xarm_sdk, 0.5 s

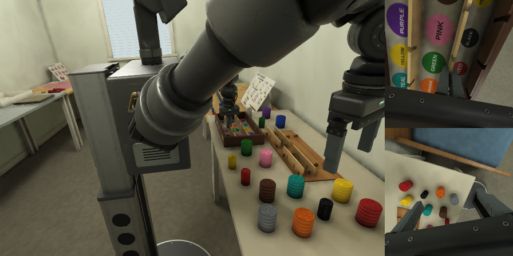R 419 -360 343, 0 0 -100, -90 -43 0, 110. L 409 482 47, 1 0 -100, -100 6 -1, 4. Base. Camera 110 -680 571, 6 91 -41, 99 -10 -7
right.set_servo_cartesian([419.4, -360.0, 342.5, 179.8, -0.1, -64.5])
right.set_gripper_position(850)
left.set_servo_cartesian([408.6, 482.5, 46.7, -179.7, 0.2, -93.4])
left.set_gripper_position(29)
base.move(0.0, 0.0, 0.0)

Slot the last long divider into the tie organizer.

right.set_servo_cartesian([419.5, -359.9, 342.6, 179.8, -0.1, -64.5])
left.set_servo_cartesian([408.8, 482.5, 46.5, -180.2, 0.4, -93.4])
left.set_gripper_position(106)
base.move(0.1, 0.0, 0.0)
